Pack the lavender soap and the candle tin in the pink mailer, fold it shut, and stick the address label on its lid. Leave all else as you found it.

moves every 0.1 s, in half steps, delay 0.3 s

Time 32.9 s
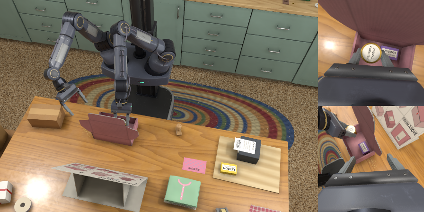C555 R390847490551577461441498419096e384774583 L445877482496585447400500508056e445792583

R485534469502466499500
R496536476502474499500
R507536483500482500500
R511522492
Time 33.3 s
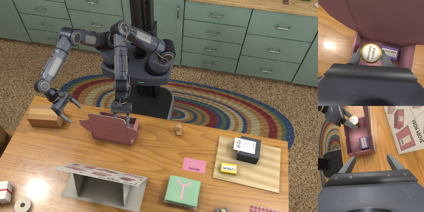C555 R384853482559578479468499405096e379787567 L445877482496585447400500508056e445792583

hold
hold
R501500502500500500500
hold
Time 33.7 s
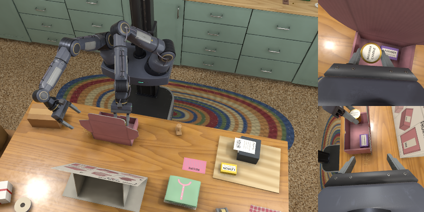C555 R385859479561578487479500402096e378798558 L445877482496585447400500508056e445792583

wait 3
R504500502 L504500499
R506498501 L507502500
L506502501
hold
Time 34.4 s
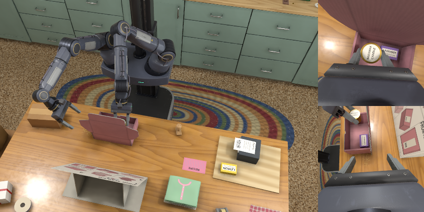C555 R384859479562578487479500402096e378798558 L445877482496585447400500508056e445792583

L501500502
hold
L502510499e494510495
L503534493e481528487
L504554488500498500500e480534472
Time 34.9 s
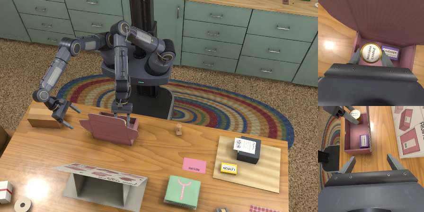C555 R385859479562578487479500402096e378797558 L445877482496585447400500508056e446791582

L501566484e488530462
L501562484e496524459
R504500502 L502554489e498520465
L501542492e499516471
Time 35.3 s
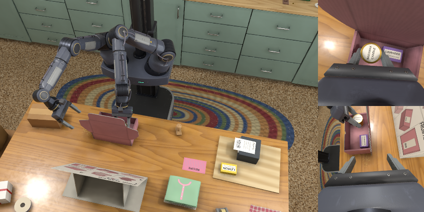C555 R385859479562578487479500402096e378797558 L445885480497585447400500507056e443796580

L501532494e499514478
L502526496e500512483
L502522496e501510484
L502518496e501508487
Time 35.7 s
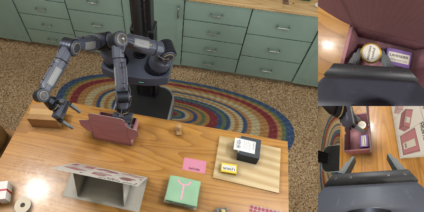C555 R385859479562578487479500402096e378797558 L445896477497585447400500507056e442800572

L502510499e500504493
Le499502498
hold
hold
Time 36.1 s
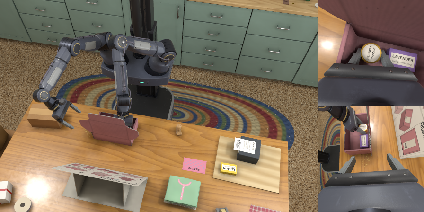C555 R385859479562578487479500402096e378797558 L445900476497585447400500507056e442802569

L501502502500500500513
hold
hold
hold
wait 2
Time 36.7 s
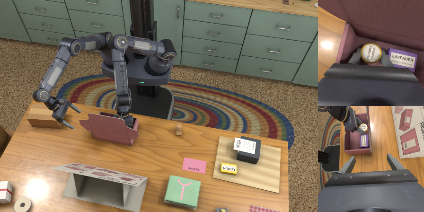C555 R385859479562578487479500402096e378797558 L445900476497585447400500507056e442803569

L503492505
L504468509
L503442515
L505420521500502500500
L511414522497508500500
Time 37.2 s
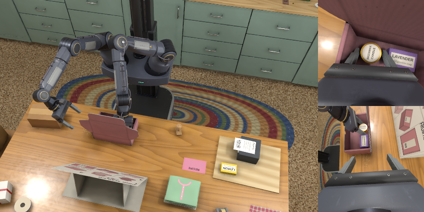C555 R385859479562578487479500402096e378797558 L445900476497585447400500507069e442802569

L520424518492518499500
L527444510487528499500
L529456504486534498500
L533464501485536496500
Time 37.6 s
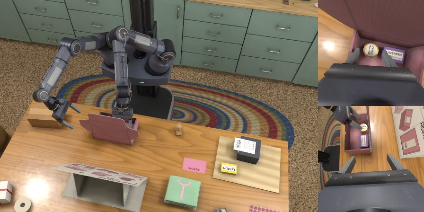C555 R385859479562578487479500402096e378797558 L446884480495584446400500510069e444794578

L531470503486536498500
L531470503486536498500
L533470501486536498500
L533472499487538499500
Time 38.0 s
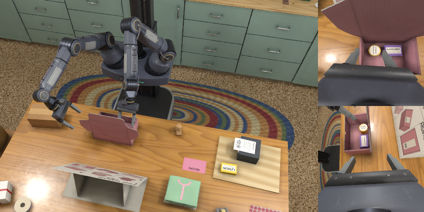C555 R385859479562578487479500402096e378797558 L451874481484579441405504532069e465777576

L535474495490538500500
L536476492494538502500
L536482492497540502500
L538486488501540504500
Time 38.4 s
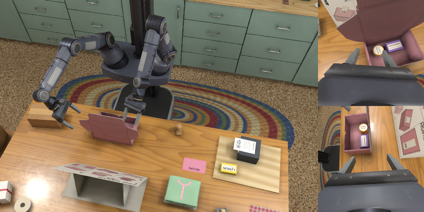C555 R385859479562578487479500402096e378797558 L458867481469574440417510555069e499768566

L539492482505538507500
L537496479506538505500
L536500478508538504500
L533498477508538501500
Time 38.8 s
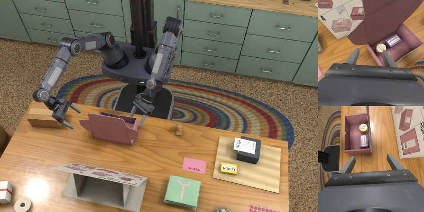C555 R385859479561578487479500402096e378797558 L466863479451571449436510576069e517769563

L527496476507538500500
L519492475507538500500
L513492474506538498500
L508490473502538496500
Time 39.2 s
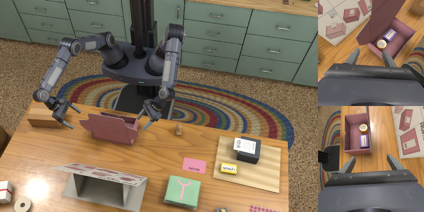C555 R385859479561578487479500402096e378797558 L472862474439572466456505590069e519774555

L505490472501538494500
L500488473501538494500
L499488471501538494500
L496492473501534494500
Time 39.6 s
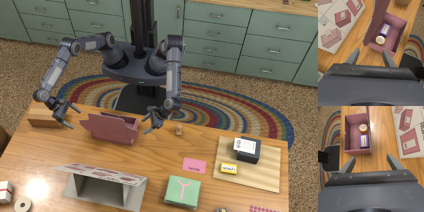C555 R385859479561578487479500402096e378797558 L476860467433574490487501599069e517782543

L489506484499524496500
L484514491499514498500
L489510498
hold
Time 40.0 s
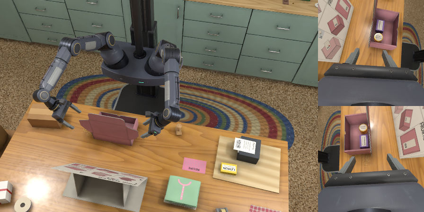C555 R385859479561578487479500402096e378797558 L476857461437577509514500599069e514794532

hold
hold
hold
L500500503
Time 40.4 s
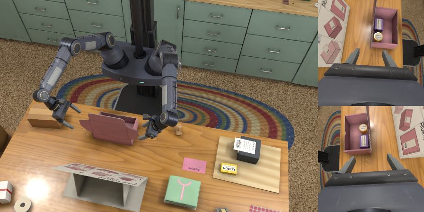C555 R385859479561578487479500402096e378797558 L474859459438578513520500598069e512798529

L498500504
hold
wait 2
R516520499500500500460 L486520505500500500461
R528536495500500500460 L473536507
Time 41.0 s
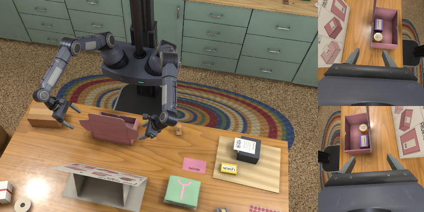C555 R385859479561578487479500402096e378797558 L474859459438578513520500598069e512797529

R534542493500500500460 L467542509
R529536497498500501460 L471536508
R528534498498500501460 L474534508e479506495
R525532497500500500465 L476532507
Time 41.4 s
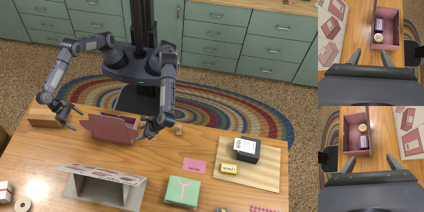C555 R389863477562578487479500402086e379798557 L470864460438578513520500598054e511798529

R516520499 L486520505
L497508502
hold
hold
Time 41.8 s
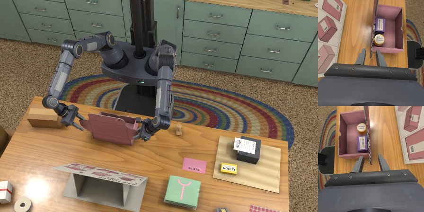C555 R394870476561578487479500402036e381799555 L465870461438578513520500598030e507799528

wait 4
R497502502
hold
hold
hold
